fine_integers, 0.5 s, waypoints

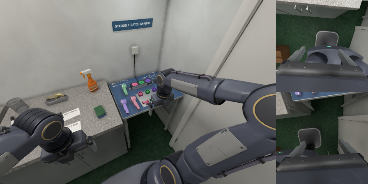R 333 -291 270, 0 0 -100, 0 -100 0, 110. L 251 127 308, 0 0 -100, 2 -100 0, 110. Base. Head -24 43. Camera 46 -30 755, 67 -29 -69, -40 -92 0
33330,-29124,26959,31401,0,-14,11000,25070,12711,30831,31413,278,2,11000,0,0,0,-4118,7573

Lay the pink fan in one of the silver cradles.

33344,-29422,26913,31420,-1,-23,11000,25078,12442,30864,31444,279,-22,11000,3858,-8338,1275,-4120,7572
